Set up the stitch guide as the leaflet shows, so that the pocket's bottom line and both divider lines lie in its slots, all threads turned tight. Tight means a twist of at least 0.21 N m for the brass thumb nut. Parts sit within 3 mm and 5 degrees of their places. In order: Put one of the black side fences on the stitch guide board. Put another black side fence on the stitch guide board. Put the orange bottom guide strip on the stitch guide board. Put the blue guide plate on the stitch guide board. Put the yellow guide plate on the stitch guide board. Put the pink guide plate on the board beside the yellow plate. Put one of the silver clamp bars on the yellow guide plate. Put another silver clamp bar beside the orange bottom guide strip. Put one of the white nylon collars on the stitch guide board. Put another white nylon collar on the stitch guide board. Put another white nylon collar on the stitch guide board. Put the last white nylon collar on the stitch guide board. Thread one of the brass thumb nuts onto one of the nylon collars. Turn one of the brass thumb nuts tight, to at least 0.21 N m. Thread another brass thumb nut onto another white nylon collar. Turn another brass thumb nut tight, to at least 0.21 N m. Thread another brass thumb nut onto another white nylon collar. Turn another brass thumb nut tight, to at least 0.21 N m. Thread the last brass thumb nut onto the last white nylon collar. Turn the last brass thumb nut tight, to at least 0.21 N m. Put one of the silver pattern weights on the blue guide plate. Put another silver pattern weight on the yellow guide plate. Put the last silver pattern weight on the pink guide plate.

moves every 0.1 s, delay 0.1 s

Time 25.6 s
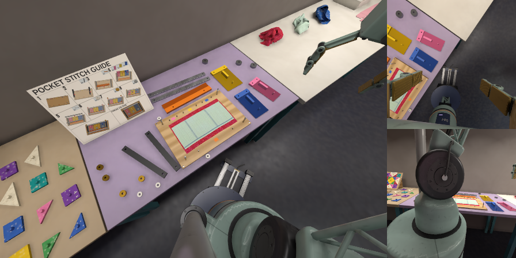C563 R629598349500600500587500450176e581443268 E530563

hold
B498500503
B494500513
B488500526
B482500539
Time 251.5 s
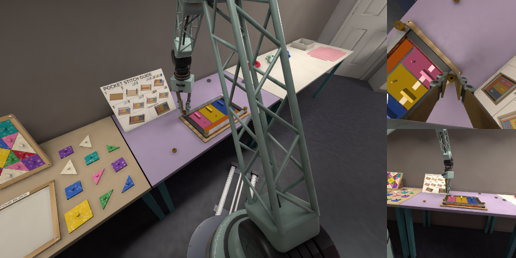C548 R485656437500600500405500532025e511484363 E487548

R500501500500543500500
R500501500500542500500
R500501500500543500500
R500501500500543500500
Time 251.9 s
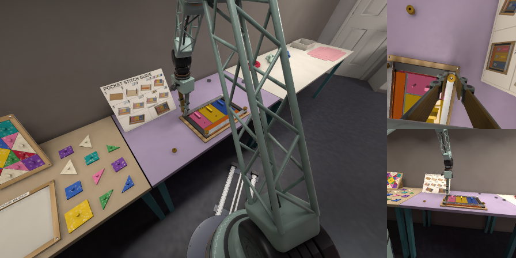C548 R485656437500600500442500581025e512484363 E487548

R500501500500543500500
R500501500500542500500
R500501500500542500500
R500501500500543500500
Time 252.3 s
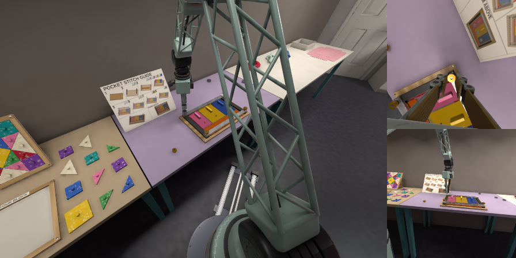C548 R485656437500600500501500600025e512484363 E487548

R500501500500543500500
R500501500500543500500
R500501500500543500500
R500501500500543500500
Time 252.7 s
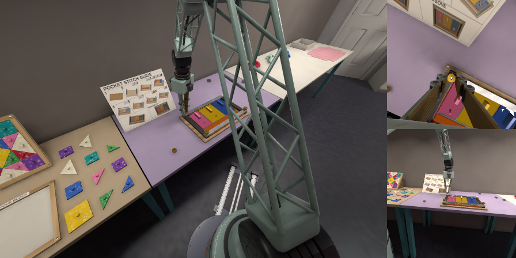C548 R485656437500600500560500580025e512484363 E487548

R500501500500543500500
R500501500500542500500
R500501500500541500500
R500501500500541500500
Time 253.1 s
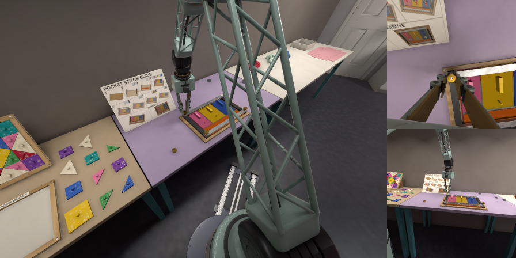C548 R485656437500600500595500531025e512484363 E487548

R500501500500541500500
R500500500500541500500
R500500500500541500500
R500500500500541500500
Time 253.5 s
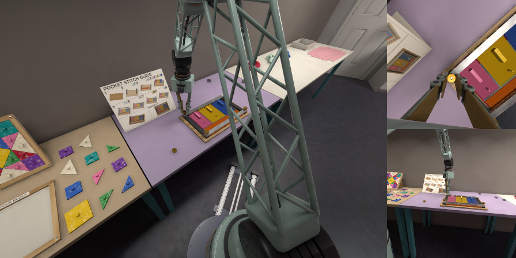C548 R485656437500600500596500472025e512484363 E487548

R500500500500541500500
R500500500500541500500
R500500500500540500500
R500500500500540500500
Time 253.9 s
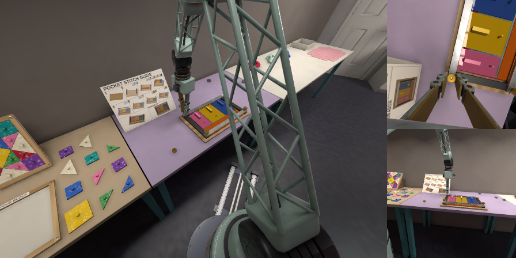C548 R485656437500600500563500422025e512484363 E487548

R500500500500541500500
R500500500500542500500
R500500500500541500500
R500500500500541500500
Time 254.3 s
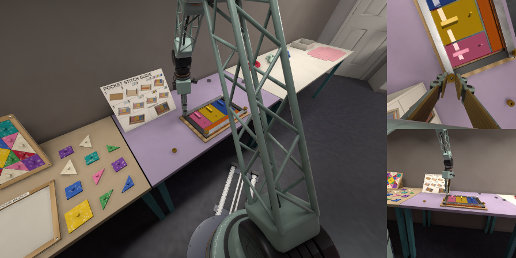C548 R485656437500600500508500400025e512484363 E487548

R500500500500541500500
R500500500500541500500
R500500500500541500500
R500500500500541500500
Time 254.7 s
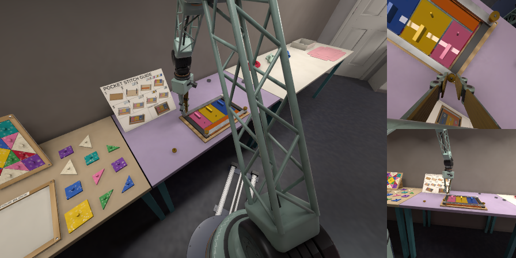C548 R485656437500600500450500413025e512484363 E487548

R500500500500541500500
R500500500500531500500
R500500500500515500500
hold
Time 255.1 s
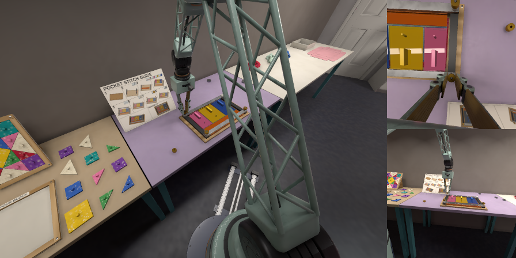C548 R485656437500600500415500448025e511484363 E487548

hold
R500500500500499500510
R500500500500500500509
hold
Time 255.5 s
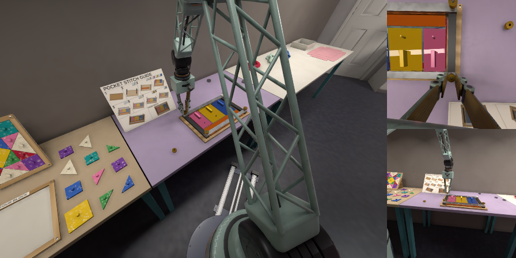C548 R485656437500600500415500448028e511484363 E487548

hold
hold
R500500500500495500500
R500501500500488500500
R500501500500477500500
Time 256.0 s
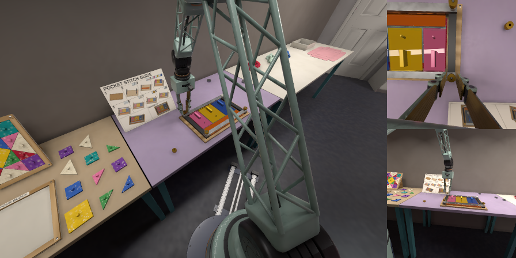C548 R485656437500600500416500446034e511484363 E487548

R500501500500466500500
R500500500500460500500
R500500500500458500500
R500500500500458500500
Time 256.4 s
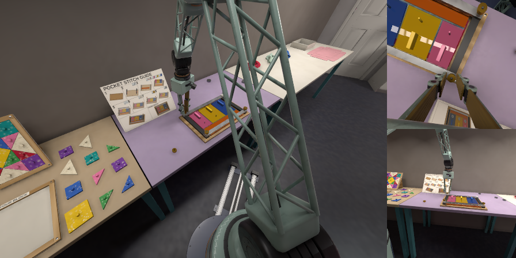C548 R485657437500600500447500415034e511484363 E487548

R500500500500458500500
R500500500500458500500
R500500500500459500500
R500500500500459500500
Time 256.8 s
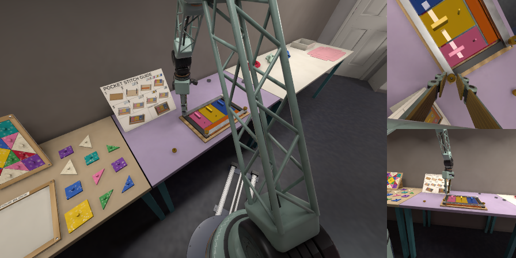C548 R485657437500600500505500400034e511484363 E487548

R500500500500458500500
R500500500500458500500
R500500500500458500500
R500500500500458500500
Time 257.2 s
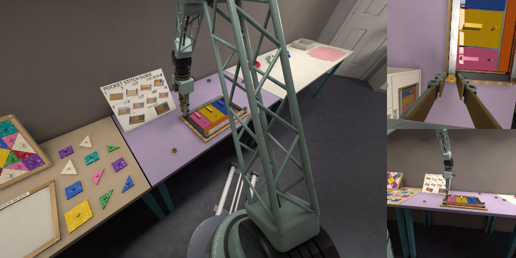C548 R485657437500600500562500421034e512484363 E487548

R500500500500459500500
R500500500500459500500
R500500500500458499500
R500500500500458499500
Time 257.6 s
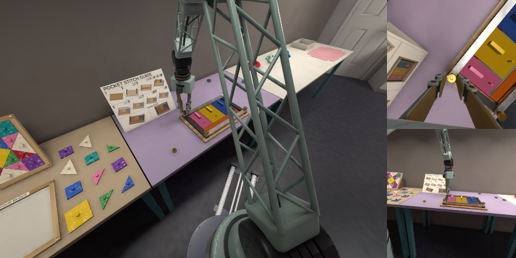C548 R485657437500600500596500471034e512484363 E487548

R500500500500459500500
R501500500500459500500
R500500500500458500500
R500500500500458500500
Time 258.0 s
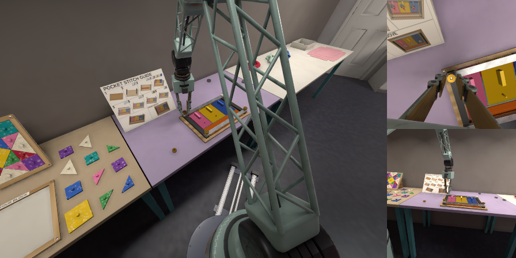C548 R485657437500600500595500531034e511484363 E487548

R500500500500458500500
R500500500500458500500
R500500500500458500500
R500500500500459500500
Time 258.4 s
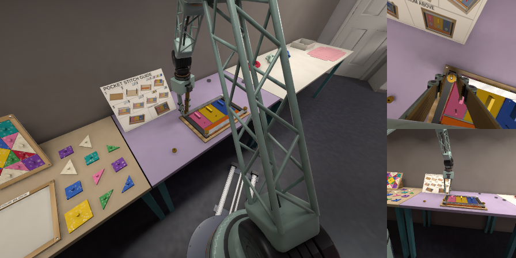C548 R485657437500600500560500580034e512484363 E487548

R500500500500459500500
R500500500500458500500
R500500500500458500500
R500500500500459499500
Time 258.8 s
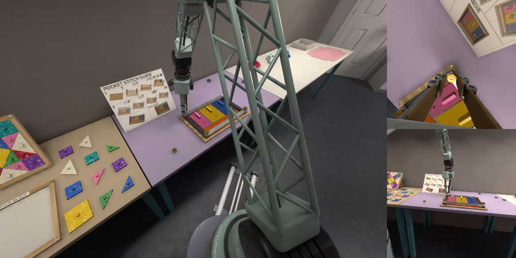C548 R485657437500600500503500600034e512484363 E487548

R500500500500459499500
R500500500500458500500
R500500500500458500500
R500500500500458500500
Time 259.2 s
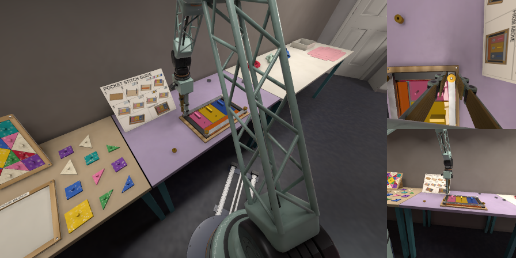C548 R485657437500600500445500583034e511484363 E487548

R500500500500458500500
R501500500500459500485
R500500500500469500500
R500500500500485500500
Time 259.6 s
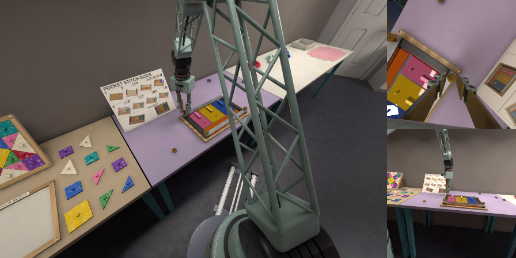C548 R485657437500600500407500537034e511484363 E487548

hold
hold
R500500500500511500500
R500500500500527500500
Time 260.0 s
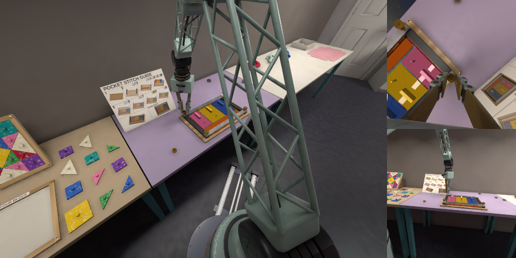C548 R485657437500600500403500524025e511484363 E487548

R500500500500539500490
R500500500500541500500
R500500500500541500500
R500500500500541500500
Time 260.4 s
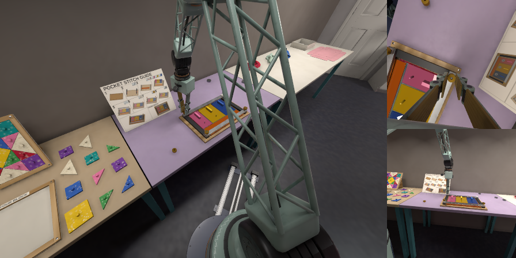C548 R485657437500600500425500566025e511484363 E487548

R500500500500541500500
R500500500500541500500
R500500500500542500500
R500500500500541500500
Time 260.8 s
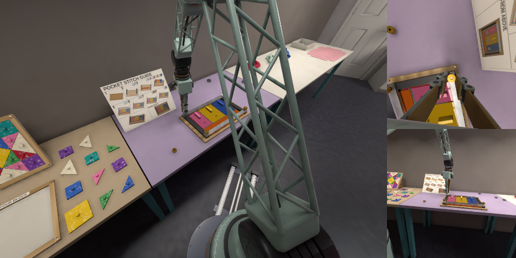C548 R485657437500600500476500597025e511484363 E487548

R500500500500541500500
R500500500500541500500
R500500500500541500500
R500500500500541500500
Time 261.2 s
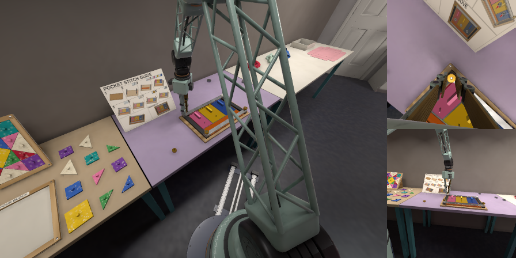C548 R485657437500600500535500594025e511484363 E487548

R500500500500541500500
R500500500501541500500
R500500500501541500500
R500499500500541500500
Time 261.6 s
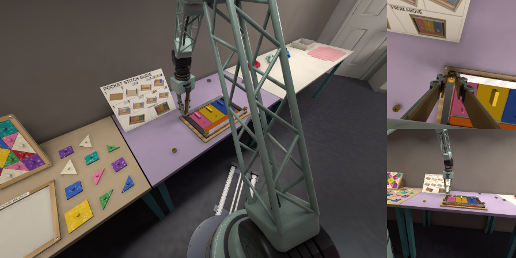C548 R485657437500600500582500557025e512484363 E487548

R500499500500542500500
R500499500500541500500
R500499500500541500500
R500499500500541500500
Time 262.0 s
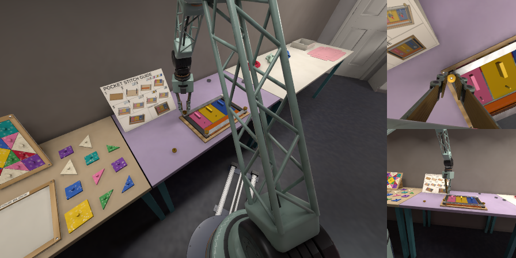C548 R485657437500600500600500500025e511484363 E487548

R500499500500541500500
R500499500500541500500
R500499500500541500500
R500499500500541500500
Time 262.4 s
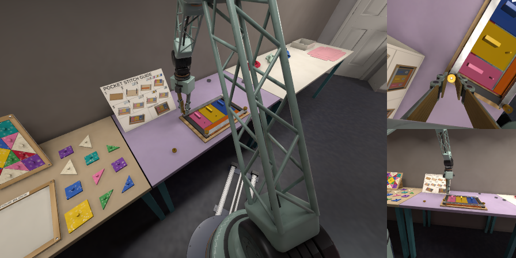C548 R485657437500600500583500444025e511484363 E487548

R500499500500542500500
R500499500500542500500
R500499500500541500500
R500499500500541500500
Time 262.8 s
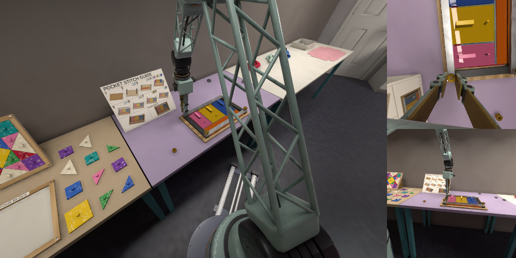C548 R485657437500600500535500406025e511484363 E487548

R500499500500541500500
R500499500501541500500
R500499500500541500500
R500499500500541500500
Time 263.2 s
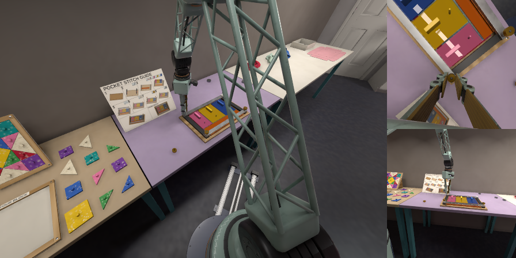C548 R485657437500600500476500403025e511484363 E487548

R500499500501541500500
R500499500501541500500
R500499500500537500500
R500499500500522500500
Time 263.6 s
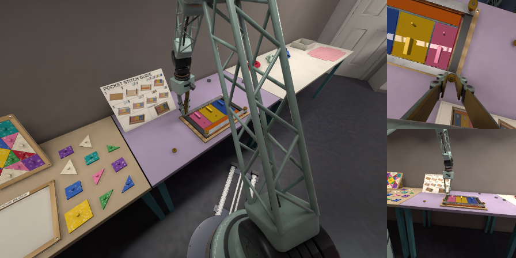C548 R485657437500600500426500433025e511484363 E487548

hold
hold
hold
hold
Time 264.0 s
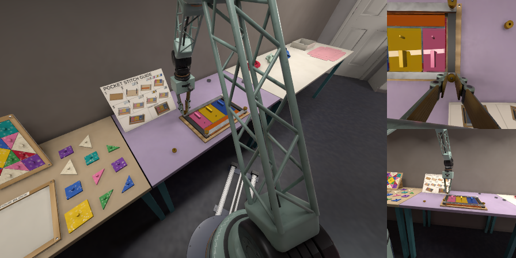C548 R485657437500600500414500449025e511484363 E487548

hold
R500498500
hold
hold
R500498500500500500510
R500498500500500500509
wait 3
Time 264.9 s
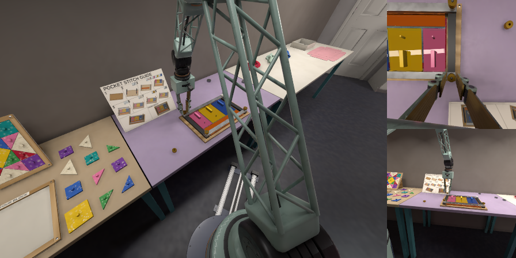C548 R485656437500600500414500449034e511484363 E487548

hold
R500500500500498500500
R500501500500491500500
R500501500500481500500
R500501500500470500500
